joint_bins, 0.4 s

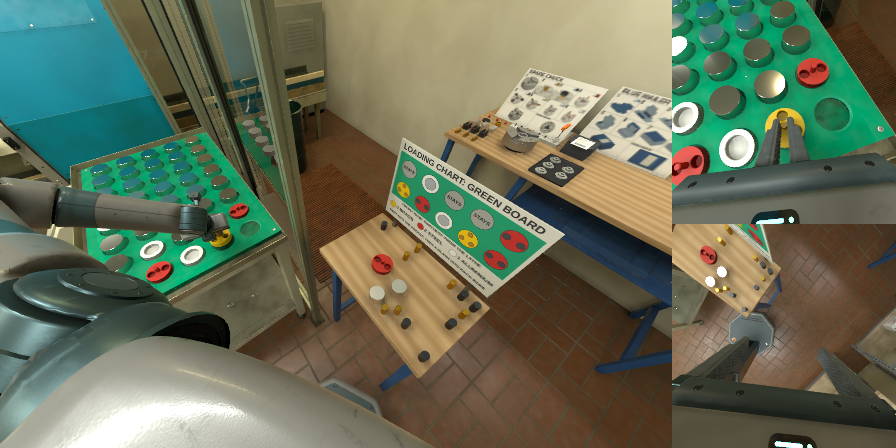R joints 130 75 -95 139 -57 104 -113, 333 -359 485, 0 0 -100, 0 -100 0, 128. L joints 27 88 -72 115 24 -56 110, 416 653 84, 35 42 -84, 76 -65 0, 13. Torso joints 942. Base. Head 25 50. Camera 123 34 763, 58 27 -77, 42 -91 0

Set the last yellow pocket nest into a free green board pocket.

128 128 128 128 128 128 128 255 128 128 128 129 128 127 129 0 128 128 128 128 128 128
